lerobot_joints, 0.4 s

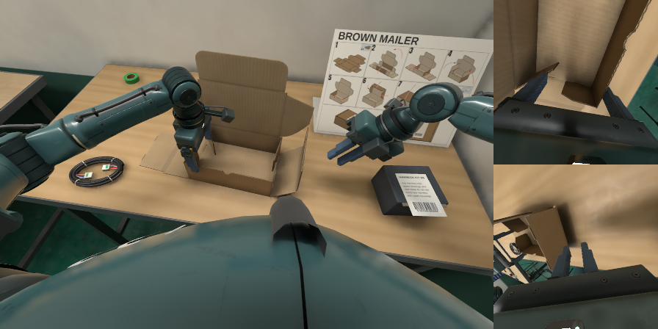R joints 74 52 -88 101 98 -59 47, 461 -150 128, 4 49 -87, -8 -87 -49, 22. L joints 51 40 -61 98 60 -93 -45, 466 195 77, 5 -2 -100, -100 7 -5, 102. Torso joints 436. Base. Head 9 54. Camera 99 11 555, 58 10 -81, 16 -99 0
{"right_j1.pos": 74.2, "right_j2.pos": 52.5, "right_j3.pos": -88.0, "right_j4.pos": 101.1, "right_j5.pos": 98.5, "right_j6.pos": -58.6, "right_j7.pos": 47.4, "right_grip.pos": 20, "left_j1.pos": 51.1, "left_j2.pos": 40.0, "left_j3.pos": -60.7, "left_j4.pos": 98.4, "left_j5.pos": 60.4, "left_j6.pos": -93.3, "left_j7.pos": -44.7, "left_grip.pos": 93, "t1.pos": 436.2, "forward.pos": 0.0, "left.pos": 0.0, "turn_left.pos": 0.0, "pan.pos": 9.3, "tilt.pos": 54.1}

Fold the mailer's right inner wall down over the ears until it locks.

{"right_j1.pos": 72.1, "right_j2.pos": 53.6, "right_j3.pos": -87.3, "right_j4.pos": 99.9, "right_j5.pos": 100.4, "right_j6.pos": -56.8, "right_j7.pos": 43.6, "right_grip.pos": 20, "left_j1.pos": 51.0, "left_j2.pos": 38.6, "left_j3.pos": -61.7, "left_j4.pos": 95.0, "left_j5.pos": 61.5, "left_j6.pos": -94.1, "left_j7.pos": -46.1, "left_grip.pos": 92, "t1.pos": 435.3, "forward.pos": 0.0, "left.pos": 0.0, "turn_left.pos": 0.0, "pan.pos": 9.3, "tilt.pos": 54.1}
